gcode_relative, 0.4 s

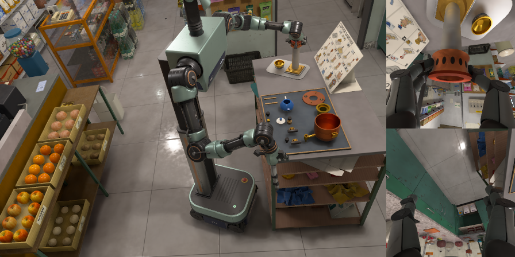R 521 -349 1143, 29 0 -96, 0 100 0, 126, tips 0 -75 146, 12 74 147, -12 74 147. L 372 729 1097, -8 63 -78, -99 -12 0, 59, tips 0 38 145, 12 -38 147, -12 -38 147. Base. Camera 689 -1132 2268, -41 58 -70, 90 40 -19

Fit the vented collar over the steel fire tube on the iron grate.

T2 G91 G1 X-0.3 Y0.7 Z-60.5 A0.4 B-0.2 C0.0 S44.1
